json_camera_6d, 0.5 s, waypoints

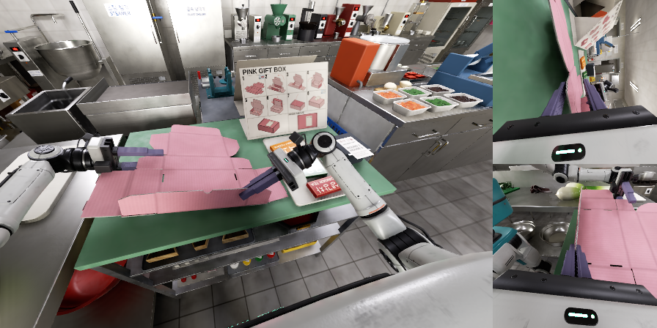R -8 86 475, -84 54 7, -30 -56 77, 3. L -289 -17 548, 90 -2 43, 29 -72 -63, 44. Base. Head -15 46. Camera 478, 0 -70 -72
{"right": {"position": [-0.008, 0.086, 0.475], "rotation": [-0.453, -0.628, -0.633, -0.296, -0.564, 0.771], "gripper": 0.003}, "left": {"position": [-0.289, -0.017, 0.548], "rotation": [-0.321, -0.693, 0.645, 0.287, -0.720, -0.631], "gripper": 0.044}, "base": [0.000, 0.000, 0.000], "head": [-0.269, 0.799]}

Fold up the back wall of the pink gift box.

{"right": {"position": [-0.008, 0.086, 0.475], "rotation": [-0.447, -0.635, -0.630, -0.297, -0.560, 0.774], "gripper": 0.000}, "left": {"position": [-0.271, -0.017, 0.557], "rotation": [-0.321, -0.698, 0.640, 0.287, -0.715, -0.637], "gripper": 0.004}, "base": [0.000, 0.000, 0.000], "head": [-0.269, 0.799]}
